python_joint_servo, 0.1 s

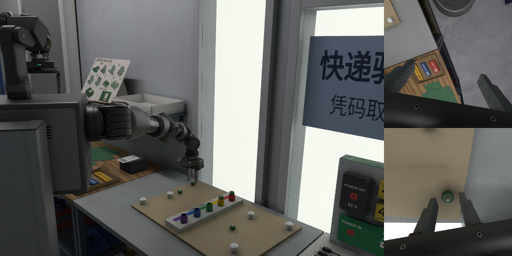R joints 75 33 -136 16 -50 41 139, 596 -616 46, 5 -5 -100, 67 74 0, 37. L joints 159 -5 -137 92 -28 66 -164, 456 29 540, 0 0 -100, 0 100 0, 110. Torso joints 806. Base. Camera -973 -303 737, 95 -19 -25, -19 -98 0
right.servo_j([1.313, 0.574, -2.372, 0.280, -0.872, 0.724, 2.420])
right.gripper.move(0.037)
left.servo_j([2.775, -0.083, -2.392, 1.613, -0.488, 1.159, -2.860])
left.gripper.move(0.110)
torso.move(0.806)
base.move(0.000, 0.000, 0.000)

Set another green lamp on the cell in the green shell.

right.servo_j([1.283, 0.561, -2.424, 0.264, -0.797, 0.763, 2.491])
left.servo_j([2.775, -0.081, -2.392, 1.615, -0.488, 1.158, -2.860])
